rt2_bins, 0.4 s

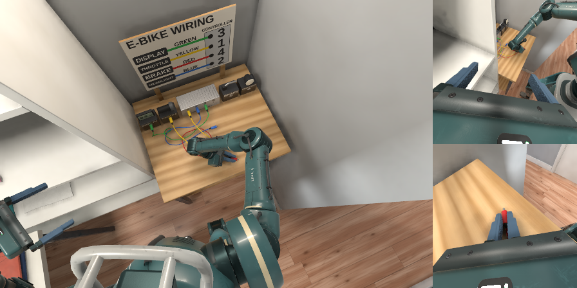R 364 -324 835, -38 -70 -61, -88 48 0, 11. L 336 212 1252, 34 -75 -56, -94 -33 -13, 110. Base. Camera 159 -171 1836, 29 -10 -95, -37 -93 -1

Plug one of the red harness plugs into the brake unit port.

0 143 122 166 129 129 192 255 128 128 128 128 128 128 0 128 128 128
